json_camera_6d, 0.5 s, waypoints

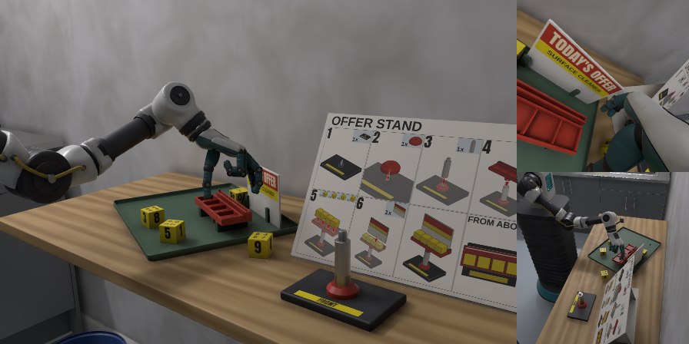R -58 39 1151, 10 99 2, 98 -10 18, 88, tips 15 -5 124, 24 98 125, 6 99 126, -10 40 66, -22 39 60. Base. Camera 424, -4 -97 -25
{"arm": {"position": [-0.058, 0.039, 1.151], "rotation": [-0.183, 0.002, 0.983, 0.978, -0.100, 0.182], "gripper": 0.088, "thumb": [0.015, -0.005, 0.124], "index": [0.024, 0.098, 0.125], "middle": [0.006, 0.099, 0.126], "ring": [-0.010, 0.040, 0.066], "little": [-0.022, 0.039, 0.060]}, "base": [0.000, 0.000, 0.000]}

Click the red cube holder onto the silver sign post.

{"arm": {"position": [-0.086, 0.038, 1.239], "rotation": [-0.363, 0.128, 0.923, 0.915, -0.136, 0.379], "gripper": 0.088, "thumb": [0.015, -0.005, 0.124], "index": [0.024, 0.098, 0.125], "middle": [0.006, 0.099, 0.125], "ring": [-0.010, 0.040, 0.065], "little": [-0.022, 0.040, 0.060]}, "base": [0.000, 0.000, 0.000]}
